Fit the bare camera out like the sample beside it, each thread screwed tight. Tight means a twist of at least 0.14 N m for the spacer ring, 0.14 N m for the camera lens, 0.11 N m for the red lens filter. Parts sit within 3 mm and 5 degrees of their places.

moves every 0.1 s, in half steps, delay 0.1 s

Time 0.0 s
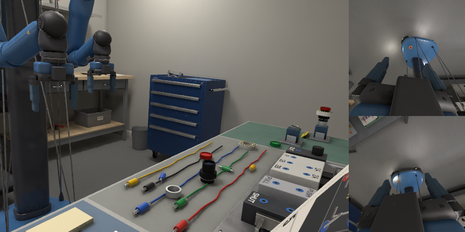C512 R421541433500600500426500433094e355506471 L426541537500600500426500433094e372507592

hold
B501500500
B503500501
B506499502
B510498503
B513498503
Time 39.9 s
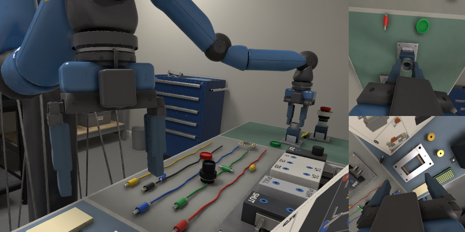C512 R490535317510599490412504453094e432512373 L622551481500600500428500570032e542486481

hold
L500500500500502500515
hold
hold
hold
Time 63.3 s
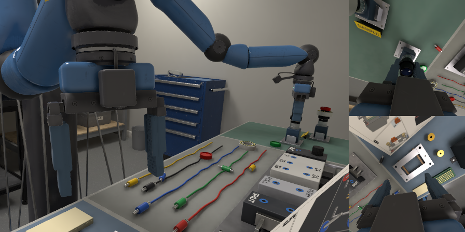C512 R490535317510599490412504453094e432512373 L622546481500600500445500417038e541486481

L500498500500614500500
L500498500500614500500
L500498500500614500500
L498498499500614500500
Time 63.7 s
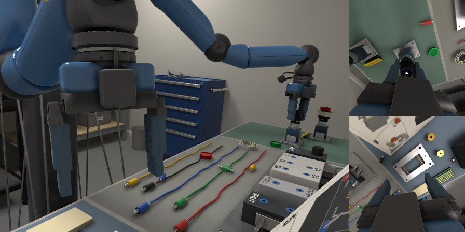C512 R490535317510599490412504453094e432512373 L622546481500600500401500488038e542486481

L498498499500616500500
L498498499500614500500
L498498499500614500500
L498498499500614500500
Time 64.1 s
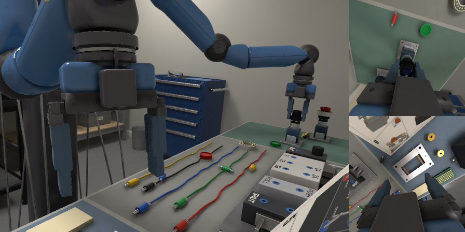C512 R490535317510599490412504453094e432512373 L622546481500600500427500569038e541486481

L498498499500606500500
L498498499500566500500
L498498499500524500500
hold
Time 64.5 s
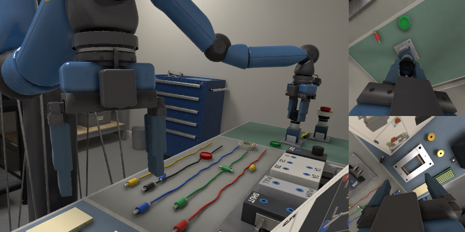C512 R490535317510599490412504453094e432512373 L622546480500600500471500596038e542486481

hold
L498498499500498500510
L498498499500490500500
L498498499500450500500
L498498499500408500500
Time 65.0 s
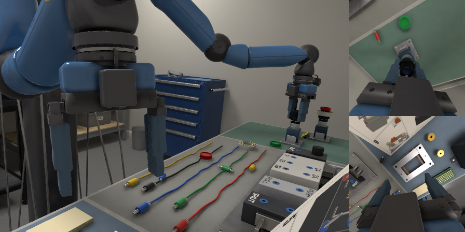C512 R490535317510599490412504453094e432512373 L622546480500600500455500590038e542486481

L498498499500388500500
L498498499500384500500
L498498499500384500500
L498498499500386500500
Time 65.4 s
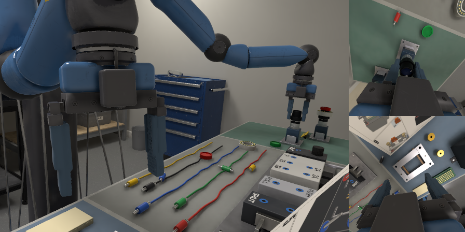C512 R490535317510599490412504453094e432512373 L622546480500600500403500524048e541486480

L500500500500386500500
L500500500500386500500
L500500503500386500500
L499500502500386500500
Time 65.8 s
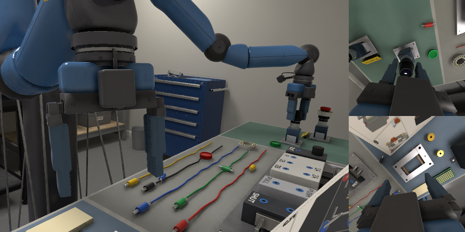C512 R490536317510599490412504453094e432512373 L622546480500600500419500442048e541486480

L500500500500386500500
L500498500500386500500
L500498500500386500500
L500498500500386500500
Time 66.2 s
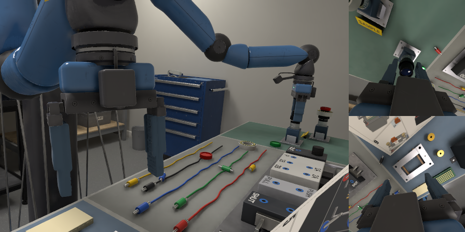C512 R490536317510599490412504453094e432512373 L622546480500600500493500400048e542486480

L500500500500386500500
L499500502498386499500
L499500502498386499500
L500500500500386500500
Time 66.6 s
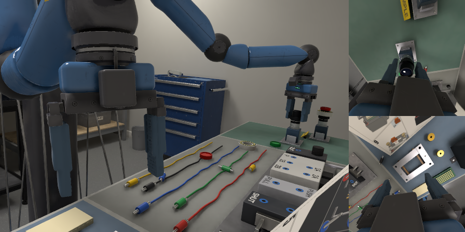C512 R490535317510599490412504453094e432512373 L622546481500600500571500430048e541486481

L500498500500386500500
L498498499500386500500
L498500499500386500500
L500500500500386500500
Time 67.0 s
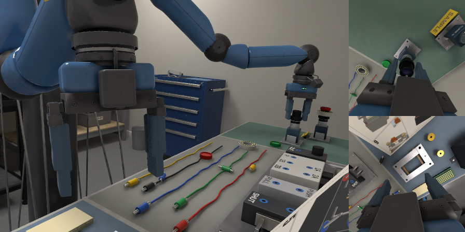C512 R490536317510599490412504453094e432512373 L622546480500600500600500510048e542486480

L500498500500386500500
L500498500500386500500
L500500500500386500500
L500500500500394500460
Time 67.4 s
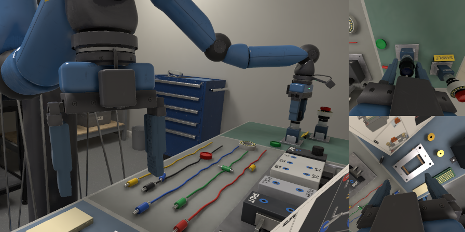C512 R490535317510599490412504453094e432512373 L622546480500600500557500582048e542486481

L500500500500432500460
L499500502501476498460
L499498502501498498500
L498498499500512500490
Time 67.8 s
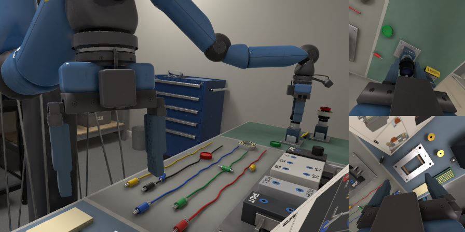C512 R490536317510599490412504453094e432512373 L622546480500600500530500596039e542486481

L498500499500552500490
L498500499500594500490
L500500500500612500500
L500500500500614500500
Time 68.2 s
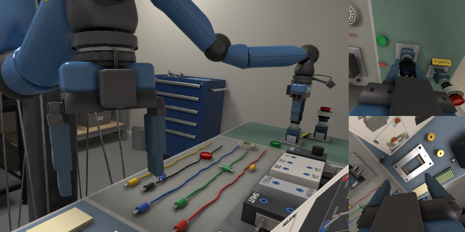C512 R490535317510599490412504453094e432512373 L622546480500600500578500562039e542486481

L500500500500614500500
L500500500500614500500
L500500500500614500500
L500500500500614500500
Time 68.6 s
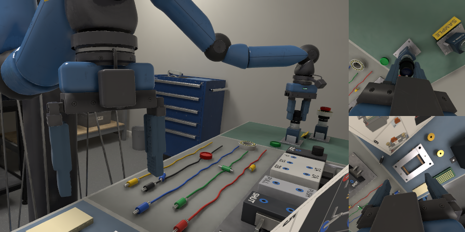C512 R490535317510599490412504453094e432512373 L622546480500600500598500480039e542486481

L500500500500614500500
L500500500500614500500
L500500500500614500500
L500498500500614500500
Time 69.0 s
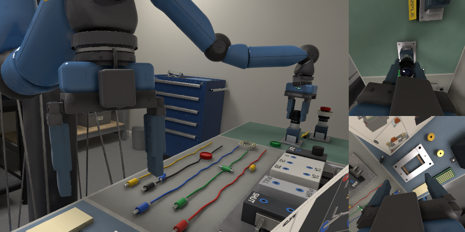C512 R490535317510599490412504453094e432512373 L622546480500600500548500412039e542486481

L500500500500614500500
L500500500500614500500
L500498500500614500500
L500498500500614500500
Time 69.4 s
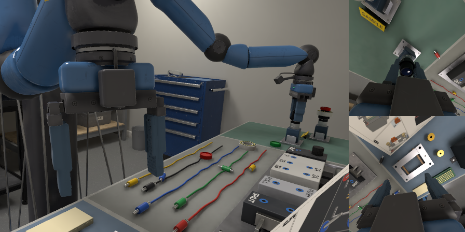C512 R490535317510599490412504453094e432512373 L621546481500600500464500407039e542486481

L500500500500614500500
L501500498500614500500
L501500498500614500500
L501500498500616500500
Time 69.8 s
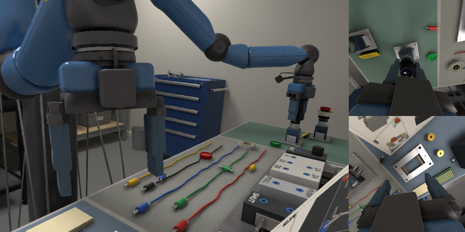C512 R490535317510599490412504453094e432512373 L622546481500600500406500467039e542486481

L500500500500616500500
L498500499500614500500
L498500499500614500500
L498500499500614500500
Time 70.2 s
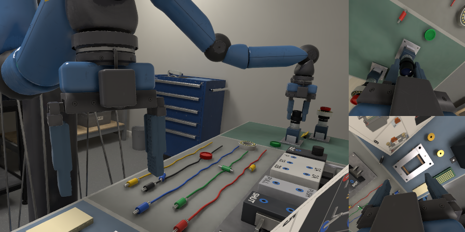C512 R490535317510599490412504453094e432512373 L622546481500600500414500552039e542486481

L498500499500614500500
L498498499500606500500
L498498499500566500500
hold
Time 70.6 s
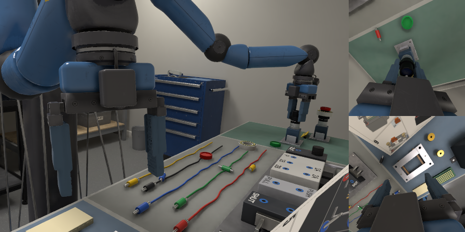C512 R490535317510599490412504453094e432512373 L622546481500600500469500595039e541486481

L498498499500504500500
hold
hold
L498498499500498500510
L498498499500488500500
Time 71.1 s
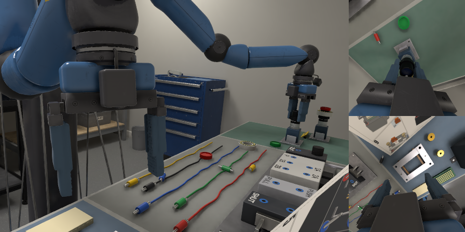C512 R490535317510599490412504453094e432512373 L622546481500600500471500596039e541486481

L498498499500448500500
L498498499500408500500
L500500500500390500500
L499500502500384500500
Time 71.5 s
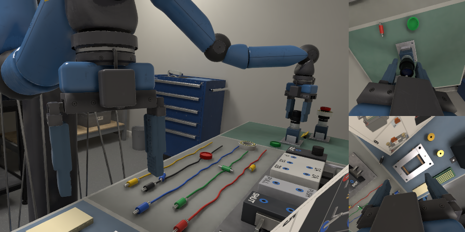C512 R490535317510599490412504453094e432512373 L622546480500600500430500571049e542486480

L500500503500384500500
L502500501500384500500
L500498500500384500500
L498498499500386500500
